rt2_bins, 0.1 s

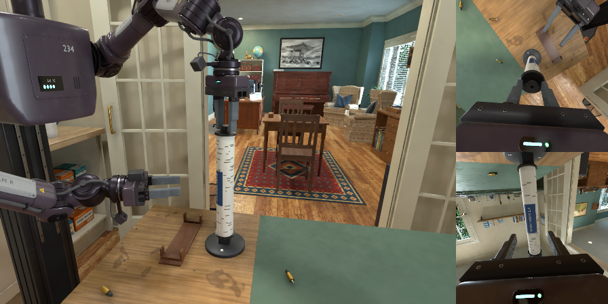R 500 -11 197, 85 52 -1, -52 85 0, 65. L 612 57 352, 0 0 -100, -88 47 0, 38. Base. Camera 842 -543 473, -34 90 -29, 94 35 1

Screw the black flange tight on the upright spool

0 128 128 128 128 128 128 105 128 128 128 128 128 168 166 128 128 128
